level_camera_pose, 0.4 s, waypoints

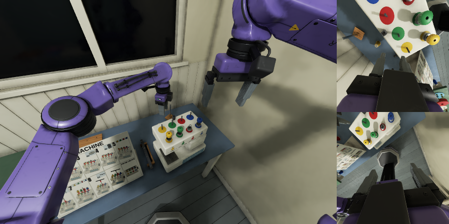R 159 200 261, 0 100 0, 100 0 3, 94. L -26 412 455, 0 100 0, -29 0 -96, 42. Base. Camera 1466, 0 68 73, 100 0 0
R540550315500600500600500503094 L493603364500600500471500404042 B500500500

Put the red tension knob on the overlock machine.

B500500634
